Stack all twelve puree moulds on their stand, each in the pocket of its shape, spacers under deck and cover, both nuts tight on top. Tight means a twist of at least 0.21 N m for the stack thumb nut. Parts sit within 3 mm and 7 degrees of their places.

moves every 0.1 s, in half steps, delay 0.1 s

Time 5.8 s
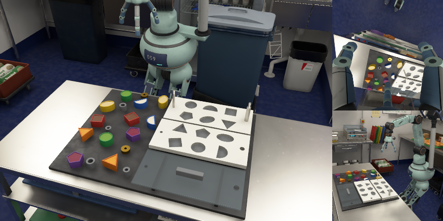C538 R476607529500600499588500452142t500418647i571541647m429541647e491528614

hold
R499492498
R499476498e500478500
R499462498498500501500e500456500
R498458497e502444499
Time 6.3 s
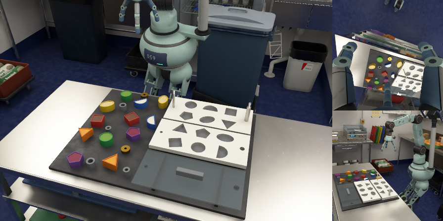C538 R476600529499600498588500452142t500418647i571541647m429541647e491524614

R498476497e500458497
R501494502502500499500e499480496
R505504506
hold
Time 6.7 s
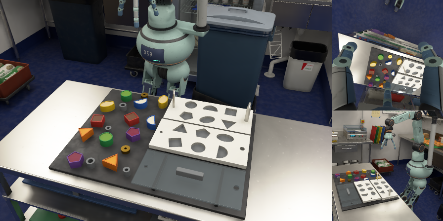C538 R476599528500600499588500452142t500418647i571541647m429541647e491518613

R502496503500500500500
hold
R498500497
B504503502
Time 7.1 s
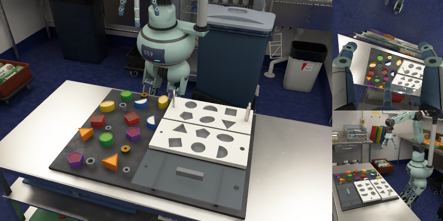C538 R476599529500600499588500452142t500418647i571541647m429541647e491518613

B512508507
B523515513
B533522518
B540528522
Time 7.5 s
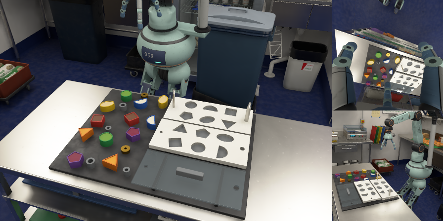C538 R481599518500600499589499455142t500418647i571541647m429541647e493518603

B546532525
B549534527
B551535529
B550535529
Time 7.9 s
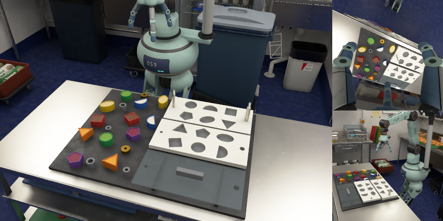C538 R495599488500600499593500464142t500418647i571541647m429541647e499518577

B547533526
B543530523
B535524520
B527519516
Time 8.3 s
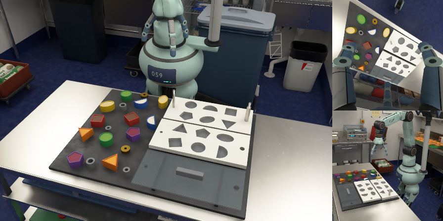C538 R507599468500600500595500469142t500418647i571541647m429541647e506518555

B518512510
hold
hold
hold
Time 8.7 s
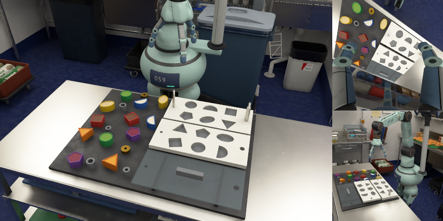C538 R510599463500600500596500471142t500418647i571541647m429541647e507519549

hold
hold
hold
hold
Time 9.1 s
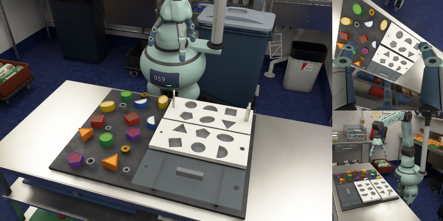C538 R510599464500600499596500471142t500418647i571541647m429541647e507518550

hold
R484510495500498500500t500511500i491495500m509495500
R465524487500494500500t500512500i490494500m510494500
R444538477500488500500t500511500i491495500m509495500
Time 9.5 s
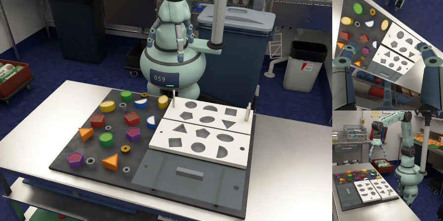C538 R507601463500600499596500473131t500427647i564537647m436537647e507519548

R428548472500482500500t500507499i491495499m509495499
R414558468500476500500t500506500i491495500m509495500
R405564465500472500500t500505500i491495500m509495500
R399566464498470501500t500506500i490494500m510494500
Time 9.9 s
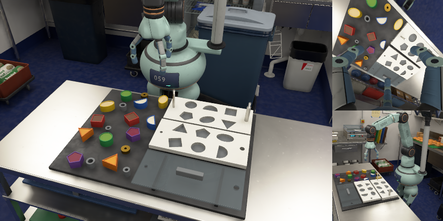C538 R489613456501600500599499490109t500435647i553531647m447531647e502523537

R402566464498470501500t500507500i490494500m510494500
R402568464500470503500t500508500i490494500m510494500
R401566463500470503500t500508500i490494500m510494500
R401566463498470501500t500508500i490494500m510494500
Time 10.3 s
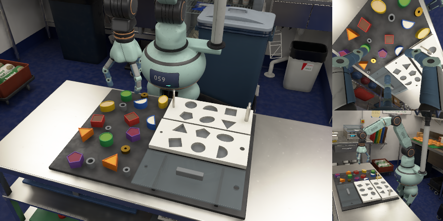C538 R467628448500600500599500513086t500444647i542524647m458524647e492532524

R401568463498470501500t500508500i490494500m510494500
R401570463498470501500t500508500i489494500m511494500
R404568463500472500500t500511500i489494500m511494500
R414562468498476501500t500512500i495497500m505497500
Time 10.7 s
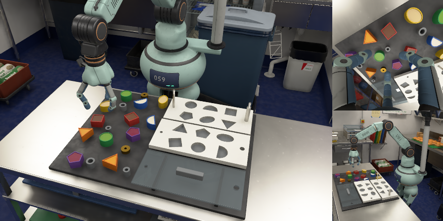C538 R443644440501600501593499536056t500457647i528516647m472516647e480546512

R429556474498480501500t500512500i496497500m504497500
R450542481498486501500t500512500
R469532486t500507498i489494496m511494496
R484518492498498501500t500504500i499500500m501500500
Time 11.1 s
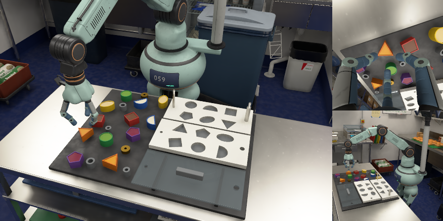C538 R434652436501600500590499543042t500469647i524514646m476514646e473557506

R493512498t500502500
hold
hold
hold
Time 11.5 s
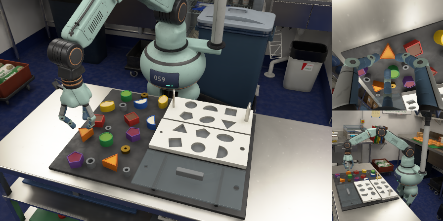C538 R433654436501600500590500544042t500471646i525514647m475514647e472558506

R498518501
R498536504
R500544503
R500540500
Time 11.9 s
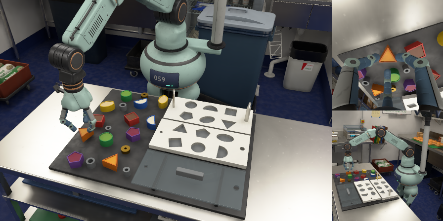C538 R433661436501600500590500544042t500471646i525514647m475514647e471560505

R500530500
R500516500
R501508502
hold
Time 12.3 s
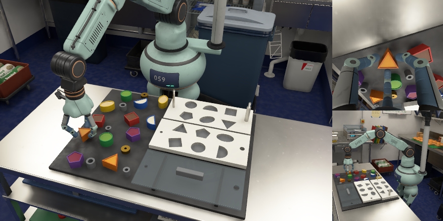C538 R433664436500600500590500544042t500471646i525514647m475514647e471562503

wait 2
Rt500505500i495497500m505497500
hold
Rt500505500i495497500m505497500
Rt500505500i495497500m505497500
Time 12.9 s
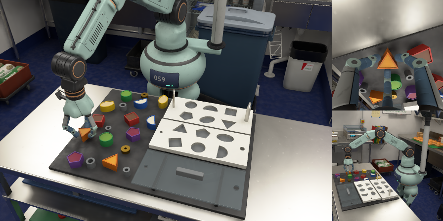C538 R433664436500600500590500544033t500476646i521512647m479512647e471562504

Rt500505500i495497500m505497500
Rt500505500i495497500m505497500
Rt500502499i497498498m503498498
Rt500506497i491495495m508495495
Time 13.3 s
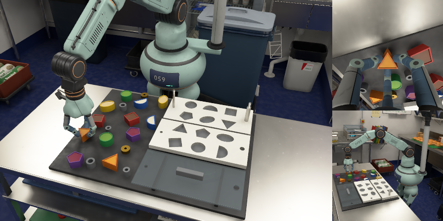C538 R433664436500600500590500544027t500478647i519511648m482510648e471562504

Rt500510495i486492492m513493492
Rt500511495i485492493m514492493
R503488500t500507497i490494496m510495496
R507470500m509495496
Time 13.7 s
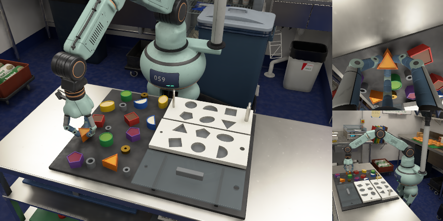C538 R433664436500600500590500544025t500479646i518510646m483510646e471561504

R524452502
R552444505501502502500i490494495
R582448508501504502500
R606464509500506500500
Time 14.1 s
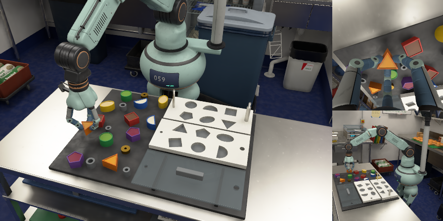C538 R444653437499600500591501542026t500479646i518510647m482510646e478552507

R620478511500508500500
R624490510502508499500
R624496510502506499500t500509496i488493494m512494495
R625500512502506499500t500510496i487492493m513493494
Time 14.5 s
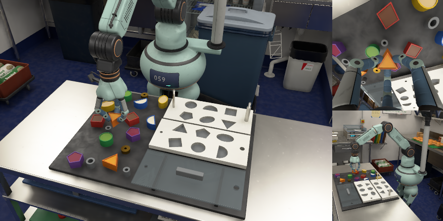C538 R470650439499600500593501537025t500479646i518510647m482510646e491543511

R625500512502506499500t500511496m514493494
R625500512500508500500
R624502510499508498500
R627502511500506497500t500509496i488493494m511494494
